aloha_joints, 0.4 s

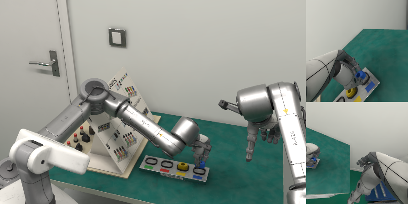R joints 94 70 -49 90 -98 95 -141, 623 -251 317, 0 0 -100, 100 0 0, 104, tips 9 -10 133, 25 112 135, 7 113 135, -11 113 131. L joints 102 37 -94 101 64 -75 104, 704 -5 74, 1 0 -100, -98 -19 -1, 18, tips 16 -33 134, 26 -68 135, 7 -66 135, -11 -46 60. Torso joints 552. Base. Camera -204 -595 959, 64 59 -50, 68 -73 0
[1.776, 0.638, -1.645, 1.769, 1.122, -1.317, 1.807, 0.17, 0.016, -0.033, 0.134, 0.026, -0.068, 0.135, 0.007, -0.066, 0.135, -0.011, -0.046, 0.060, 1.635, 1.228, -0.848, 1.566, -1.717, 1.661, -2.455, 1.00, 0.009, -0.010, 0.133, 0.025, 0.112, 0.135, 0.007, 0.113, 0.135, -0.011, 0.113, 0.131, 0.552, 0.000, 0.000, 0.000]

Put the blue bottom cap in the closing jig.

[1.754, 0.630, -1.659, 1.768, 1.086, -1.301, 1.820, 0.03, 0.012, -0.042, 0.131, 0.026, -0.065, 0.134, 0.007, -0.060, 0.132, -0.011, -0.046, 0.060, 1.635, 1.228, -0.848, 1.566, -1.716, 1.661, -2.455, 1.00, 0.009, -0.010, 0.133, 0.025, 0.112, 0.135, 0.007, 0.113, 0.135, -0.011, 0.113, 0.131, 0.552, 0.000, 0.000, 0.000]
